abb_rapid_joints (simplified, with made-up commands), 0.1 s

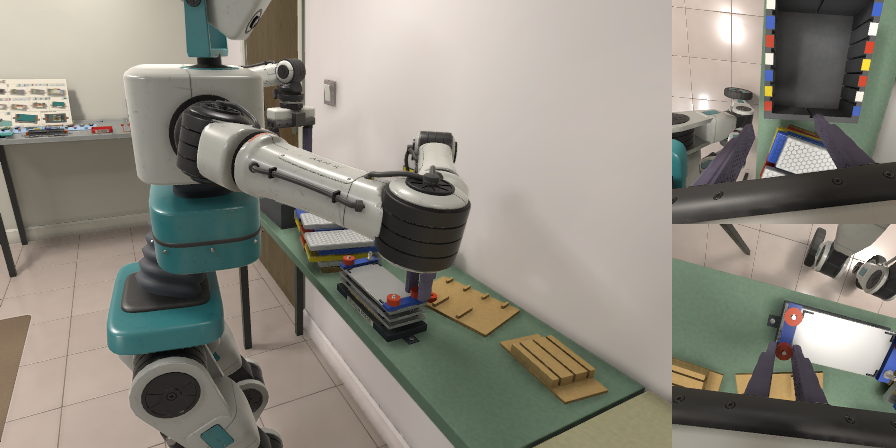R joints 77 57 -80 119 -96 93 -132, 393 -240 86, -1 0 -100, -22 98 0, 24. L joints 92 85 -77 134 100 -101 -19, 301 335 177, 0 0 -100, 94 35 0, 91. Torso joints 347. Base. Camera 2 -863 500, 32 87 -37, 94 -33 2
T_ROB_R: MoveAbsJ [76.8,57.3,-79.5,118.6,-96.2,92.9,-132.1], v10, fine, tool0;
T_ROB_R: g_MoveTo 23.6;
T_ROB_L: MoveAbsJ [91.7,84.7,-76.9,134.0,100.5,-100.7,-19.1], v10, fine, tool0;
T_ROB_L: g_MoveTo 90.8;
Set_torso [346.7];
Set_base [0.0,0.0,0.0];

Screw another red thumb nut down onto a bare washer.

T_ROB_R: MoveAbsJ [75.5,57.3,-78.0,118.7,-96.6,93.4,-102.7], v60, fine, tool0;
T_ROB_R: g_MoveTo 17.8;
